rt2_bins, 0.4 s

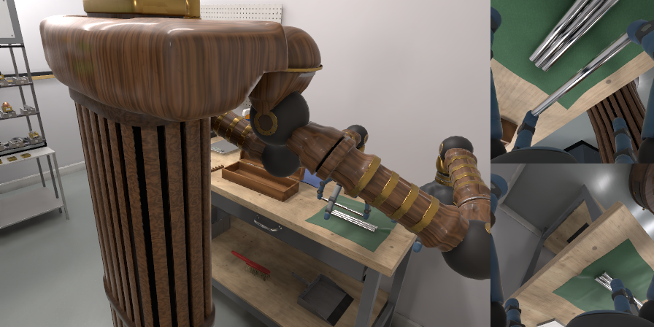R 602 -475 125, 0 0 -100, -7 100 0, 195, tips 0 -110 179, 146 0 157, 0 109 179, -146 0 157. L 603 -161 83, -1 2 -100, 8 -100 -2, 173, tips 0 97 180, 116 0 177, 1 -95 180, -115 0 177. Base. Camera -436 -684 724, 64 66 -40, 73 -69 3

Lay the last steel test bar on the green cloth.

0 128 128 128 128 128 128 0 128 128 128 128 128 128 128 128 128 128 128 128 136 106 89 128 128 128 49 128 128 128 128 128 128 128 128 128 128 128 128 128 128 128
